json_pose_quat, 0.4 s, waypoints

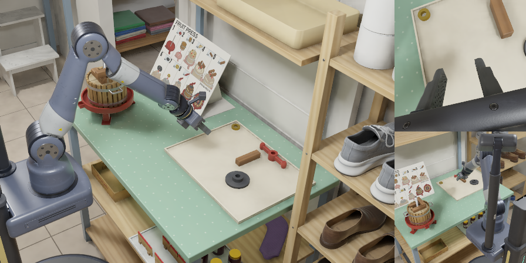R 598 -113 988, 63 -3 -78, -3 -100 1, 43. Base. Camera -313 -1351 2093, 47 66 -59, 82 -57 2
{"arm": {"position": [0.598, -0.113, 0.988], "rotation": [0.011, 0.943, -0.013, 0.332], "gripper": 0.043}, "base": [0.000, 0.000, 0.000]}

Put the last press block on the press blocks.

{"arm": {"position": [0.659, -0.229, 0.936], "rotation": [0.013, 0.943, -0.013, 0.332], "gripper": 0.044}}
